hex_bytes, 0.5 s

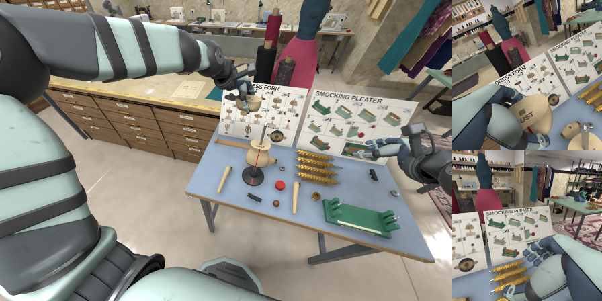R 364 296 265, -35 70 62, 87 0 50, 53, tips 13 6 104, 17 72 105, 3 72 105, -11 72 102. L 78 265 432, 43 89 -13, -32 2 -95, 50, tips 12 -8 104, 17 -70 105, 3 -71 105, -10 -70 102. Base. Head 15 49. Camera 615, 0 75 66, 100 0 0

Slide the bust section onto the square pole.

80280180380080080056C8008008008008008008008008008008008008C186881580A80E7D9905800800800800800800800800800800800800800800800800800
